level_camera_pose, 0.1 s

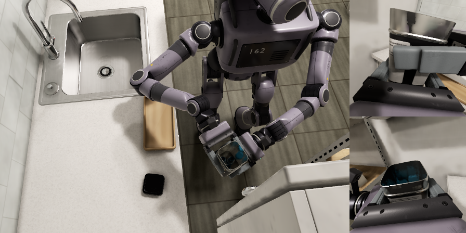R 162 845 240, 50 23 -84, -86 -1 -51, 78. L 148 899 249, -85 12 -51, -52 -6 85, 78. Camera 1063, -2 90 43, 100 2 0
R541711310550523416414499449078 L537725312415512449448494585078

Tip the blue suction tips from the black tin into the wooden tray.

R541711310550523416414500449067 L537724312415512449448494585068
